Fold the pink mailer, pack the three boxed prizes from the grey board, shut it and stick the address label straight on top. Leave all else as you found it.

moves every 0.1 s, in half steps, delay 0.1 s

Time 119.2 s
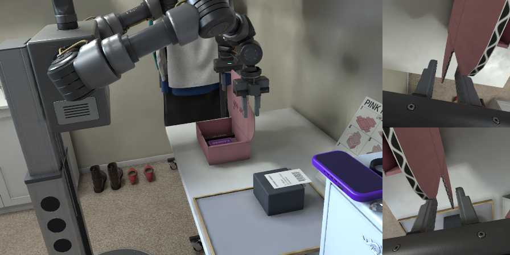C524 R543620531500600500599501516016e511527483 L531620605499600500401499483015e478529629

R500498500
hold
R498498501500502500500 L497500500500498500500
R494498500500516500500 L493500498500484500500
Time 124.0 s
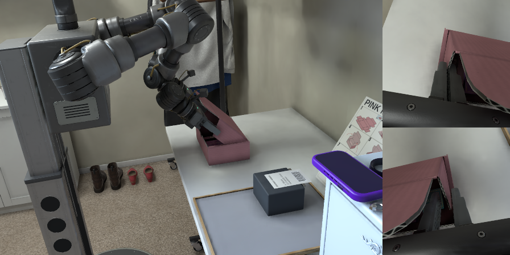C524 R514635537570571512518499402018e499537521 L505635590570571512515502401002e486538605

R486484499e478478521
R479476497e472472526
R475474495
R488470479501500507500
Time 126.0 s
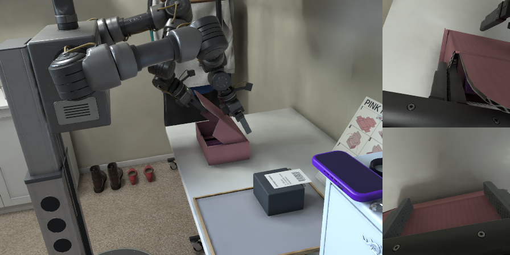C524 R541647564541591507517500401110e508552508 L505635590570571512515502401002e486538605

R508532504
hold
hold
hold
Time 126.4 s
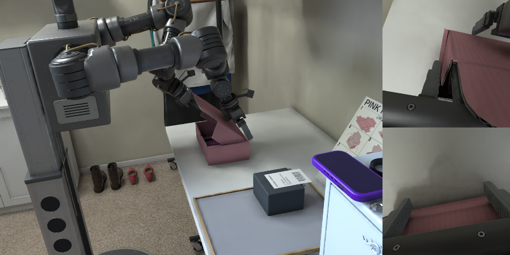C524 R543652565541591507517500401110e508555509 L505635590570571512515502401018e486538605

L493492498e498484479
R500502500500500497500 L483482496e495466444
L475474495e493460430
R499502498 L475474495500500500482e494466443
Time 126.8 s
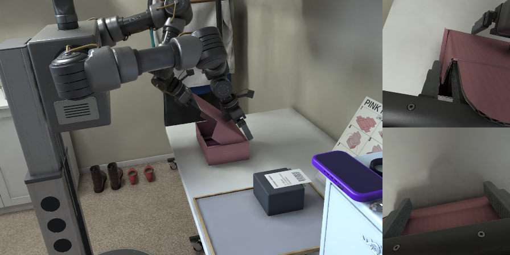C524 R543652565541591507517500402110e508555509 L503633590570571512515501401018e486533597

L479482510494500508500e488466542
L484488524487502516500e475470662
L490490535480504520500e449488744
L490492537478506521500
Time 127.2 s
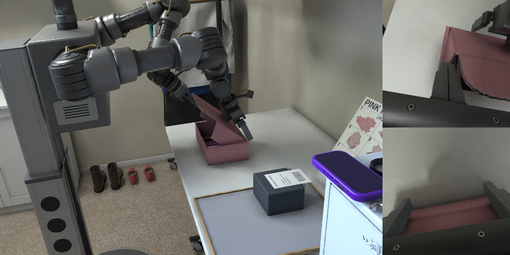C524 R543652564541591507517500401110e508555509 L499630592565576508514498401000e481528619

R500502503 L490488535477506522500
L483486530469508531500
L475482523459510542500
L464480507453514550500
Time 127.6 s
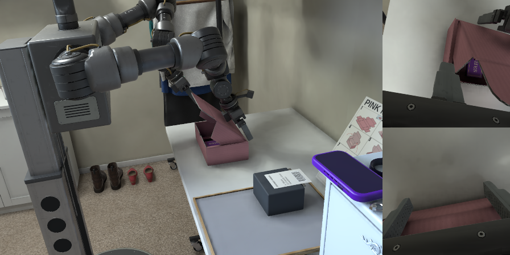C524 R543652565541591507517500402110e508555509 L497628598553585495513486402000e467531651

L457480484451516554500
L457476455454514554500e458510538
L462472436456512553500e494508505
L473464418460508552500
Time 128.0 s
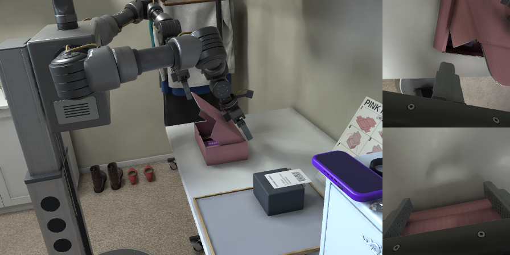C524 R542652565541591507517500402110e508555509 L488624594515591460515458410000e449536670

L486458402466502552500
L498450386472498550500
L505446376476496549500
L507458405486498536500e556506448
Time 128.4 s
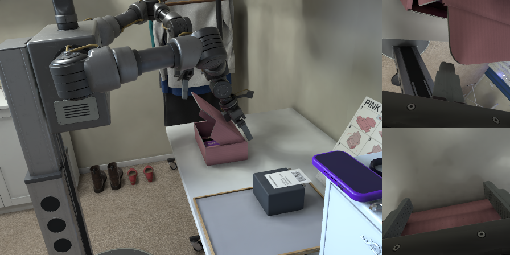C524 R543652565541591507517500402110e508555509 L485615574485580442531448421000e460538661

L504478452491498518500e527500470
Le503498495
L497500503
hold
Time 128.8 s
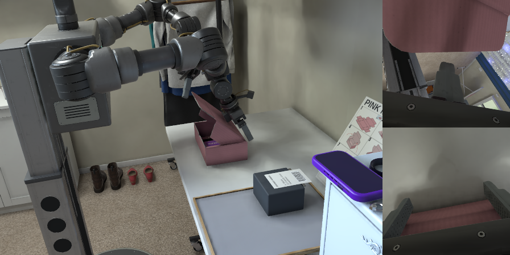C524 R543652565541591507517500401110e508555509 L486611565476574437538448424000e464538657

hold
hold
L516502507500502500500
L527504514
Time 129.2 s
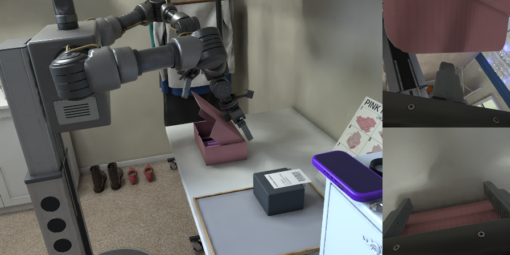C524 R543652565541591507517500401110e508555509 L486611565476574437538448424000e464538657

L529506512
L518510506
R498504501 L503520500502500499500
R496508501 L486532496502500496500
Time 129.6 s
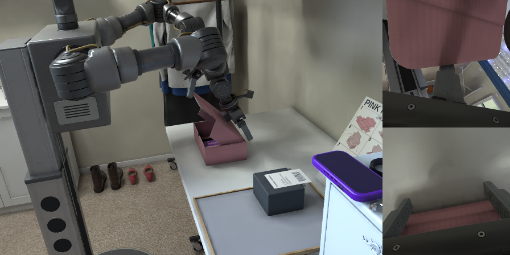C524 R543652565541591507517500402110e508555509 L491613567475574437538448424000e465539656

R491512502 L478542495502500493500
R493514504 L478550495502498490500
R494512502 L481560495504498486500
R497512503 L482568497503498482500
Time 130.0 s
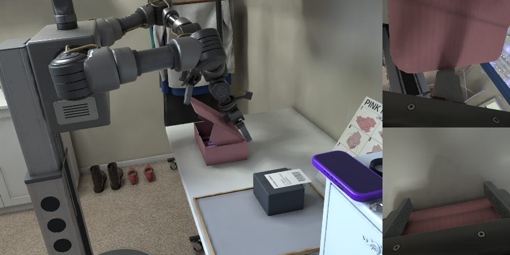C524 R542654565541591507517500402110e508556510 L486621566479576438535447423000e465544658

R494510502 L489568499505498478500
R494512502 L500566500505498475500e501534504
L515558503505498475500e503528500
L528548505505498475500e503522500
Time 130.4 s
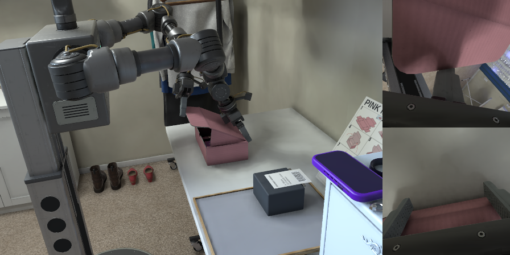C524 R542654565542590507517500401110e508557510 L482633565491579440527444422000e465551659

L534542506505500472500e505518496
L532542507507500468500e501526502
L536542506507498465500e500534503
L543542508508498462500e498538504
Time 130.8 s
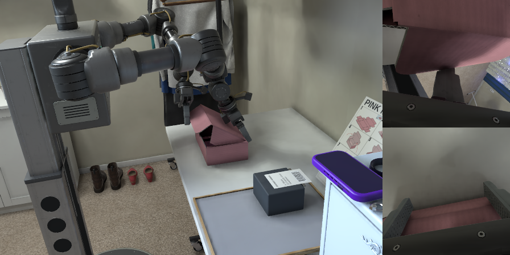C524 R542654565542590507517500401110e508557510 L488641566506582443516443420000e465556659

L549534508508500460500e497536505
R494512502500500500500 L550526510508500462500e495532507
R501512504502498490500e502516499 L535514507505500475500
R507510505503498479500e502528496 L515504503e498508501
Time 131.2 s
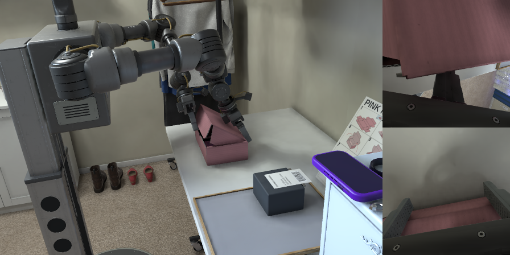C524 R542654565542590507517500401110e508557510 L496647568525580446503444417000e465562659

R512512505507500471500 L507500502500498497500e498502501
R514514504506500466500e498534501 Le500498503
R514516504506500466500e497540503 L503500500
R514516504504500468500e494540508 L500500500
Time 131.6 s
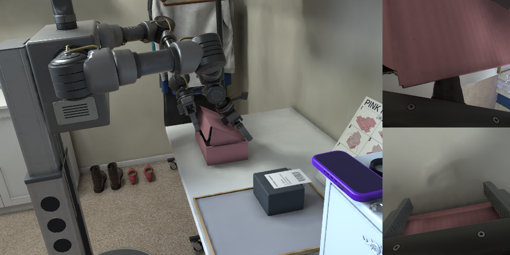C524 R543653566556582510518500402110e508562508 L497647568529580447500444417000e464563659

R514510501504500473500 L497502500
R511508501503500479500 L496502501
hold
R503510500499500493500
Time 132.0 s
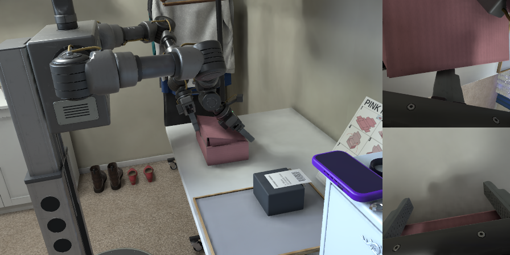C524 R545654566567573513517501402110e508564509 L496647568530579447500444417000e464563660

hold
hold
hold
L480492498498500501500
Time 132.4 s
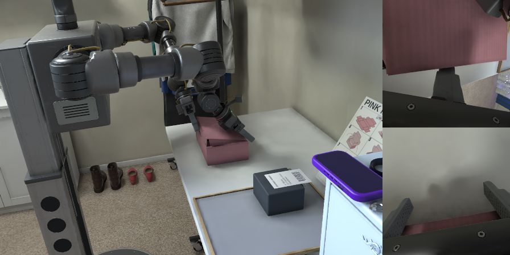C524 R545654566567573513517501402110e508565509 L496647568530579447501444417000e464563660

L462478501495500504500
L461452519486500509500
L482432541478500514500
L508424556472502516500
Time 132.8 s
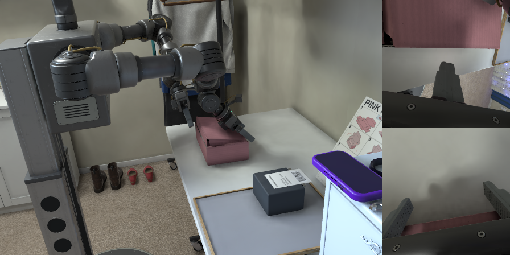C524 R545654566567573513517501402110e508565509 L489639571526576441504438422000e457559667

L530432558470502514500
L561460551474502509500e460490531
L580494542479502502500e492508506
L567528527487502500500
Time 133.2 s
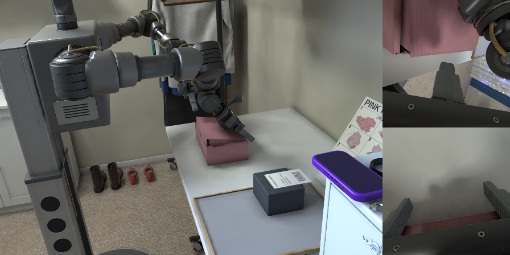C524 R545654566567573513517501402110e508565509 L500630582520566428507425434000e448557674

R497502497497500500500 L537548513493500501500
R475470489496500511500 L513556503
R451434476494500524460 L504552502
R455416446493500529460 L500542500
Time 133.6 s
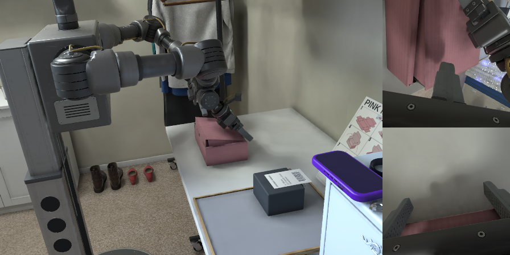C524 R541648565561578511517501402106e509559507 L505640583520564426508423436000e450564672

R472426414493500532460 L497534497
R493438389493500532460 L499530498
R503448380491498533476e523438379 L502526499
R506458383487492532500e514448383 L502522499
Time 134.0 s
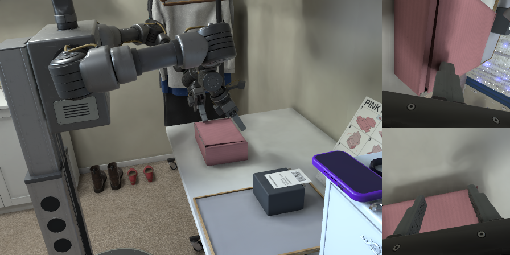C524 R537635545543590508518500402053e515546486 L504646583520564426507423436000e451568672

R504464390485484531500 L500520500
R502472399480472530500 L498514501
R504482408478462529500
R507494415476452531500
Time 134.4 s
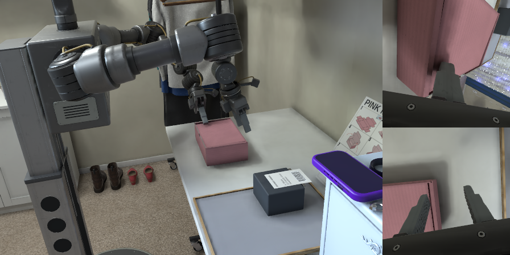C524 R537630525524597502536493407053e515540468 L505647583520563425507423437000e451569671

R508502423476444531500
R506504427480438532500
R506504430483436533500
R505504428484436534500
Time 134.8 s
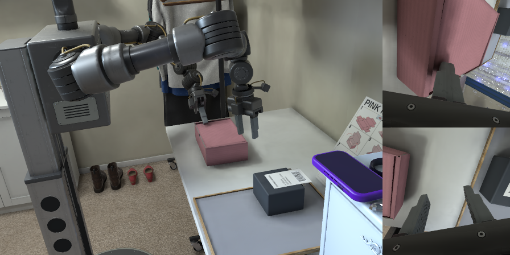C524 R538630510503600494571493430053e515538462 L505647583520563425507423437000e451569671

R505504428487436534500e498488507
R506504430491438536500e498488510
R507502431495438538500
R506502430499438540500
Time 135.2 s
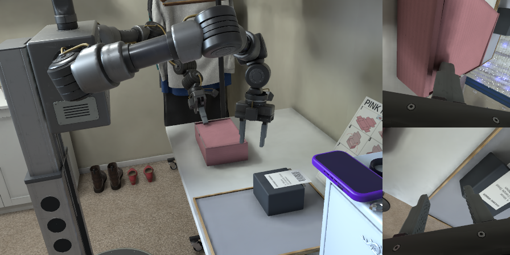C524 R539631496483597485594511467053e514536464 L505647583520563425507423437000e451569671

R506502430502438540500
R506504430504440541500
R506506427505444540500
R512512414504460530500
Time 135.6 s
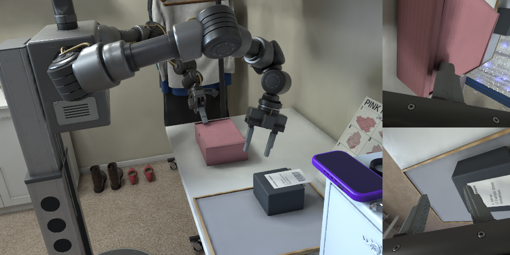C524 R539631481464590476592538506053e515538472 L505647583521563425507423437000e451569671

R517520405505476519500
R513518432
R504510468500496503500
hold
